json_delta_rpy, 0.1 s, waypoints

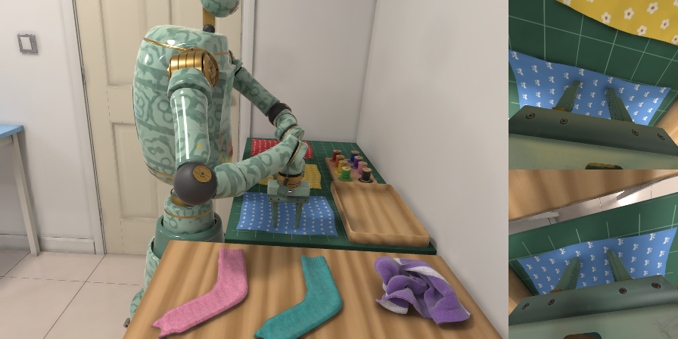R 338 -281 19, 1 0 -100, -100 0 -1, 50. L 340 -88 17, 0 1 -100, 100 1 0, 50. Base. Camera 270 -1186 521, -3 93 -36, 100 5 4

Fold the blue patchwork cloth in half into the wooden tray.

{"right": {"position": {"x": 0.0, "y": 0.0, "z": -4.0}, "rotation": {"roll": 0.4, "pitch": 0.6, "yaw": -0.2}}, "left": {"position": {"x": 0.0, "y": 0.0, "z": -4.0}, "rotation": {"roll": -0.5, "pitch": -0.1, "yaw": 0.1}}, "base": {"forward": 0.7, "left": 0.2, "turn_left": 0.0}}
